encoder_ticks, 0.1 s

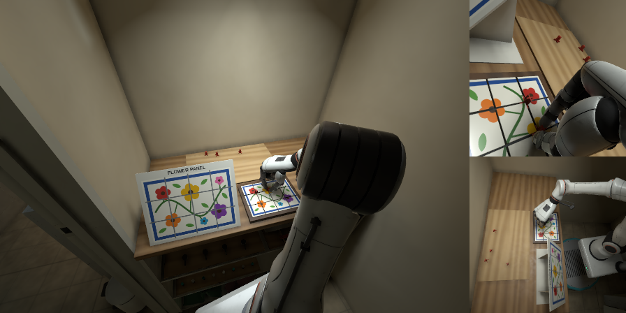R joints 48 9 117 29 69 -130, 467 -236 904, 4 3 -100, 83 56 5, 0, tips 22 51 177, 23 80 179, 9 64 89, -14 61 79, -31 60 72. Torso joints 438. Base. Camera 20 122 1517, 72 -30 -62, -39 -92 0
2599,2155,3381,2382,2832,574,0,22,51,177,23,80,179,9,64,89,-14,61,79,-31,60,72,438,0,0,2048

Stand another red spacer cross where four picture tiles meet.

2599,2155,3382,2383,2831,573,2,22,49,177,23,81,179,9,64,89,-14,62,79,-31,60,72,438,0,0,2048
